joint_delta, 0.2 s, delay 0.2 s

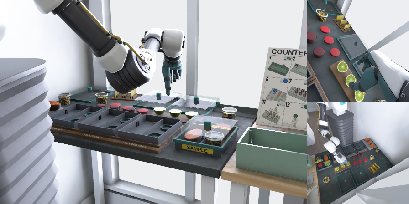R joints 21 32 84 39 -69 -12, 536 -425 119, 0 1 -100, 99 15 0, 38, tips 15 10 125, 15 83 125, 6 44 74, -10 40 66, -21 39 59. Torso joints 392. Base. Camera -706 -540 439, 95 13 -28, 13 -99 -2

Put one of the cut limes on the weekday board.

R472547423470598609501t500499500m500500499r500500500l499500500 B500500500
